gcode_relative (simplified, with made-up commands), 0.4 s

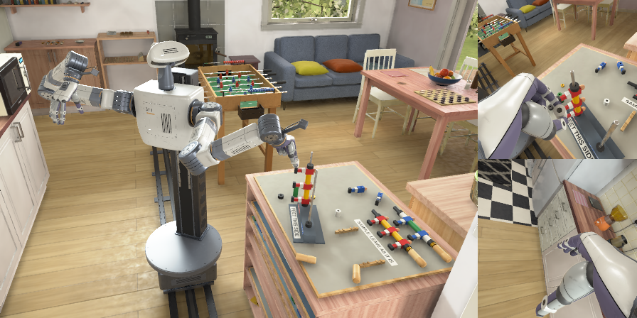R 360 -270 355, 0 0 -100, 100 0 0, 96, tips 15 -12 123, 21 106 124, 4 106 125, -13 107 122, -28 104 102. L 294 649 297, -8 39 -92, 99 15 -2, 7, tips 15 -31 124, 15 -62 125, 7 -45 64, -10 -42 58, -22 -41 52. Base. Camera 1413 811 932, -82 -28 -49, -33 94 2

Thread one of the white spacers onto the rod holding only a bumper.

T2 G91 G1 X30.0 Y45.4 Z30.6 A1.3 B-0.7 C-7.1 S0.0
